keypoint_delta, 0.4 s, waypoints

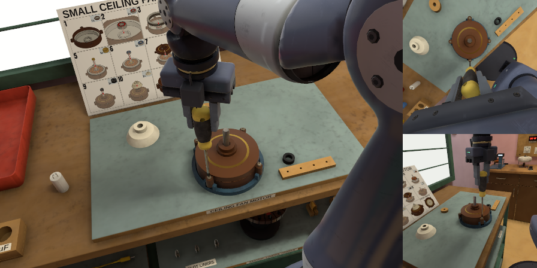R -32 434 430, 0 100 0, 97 0 -26, 33. Base. Camera 674, -6 73 68, 100 8 0

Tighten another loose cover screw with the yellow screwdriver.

R498504500509500475491500525
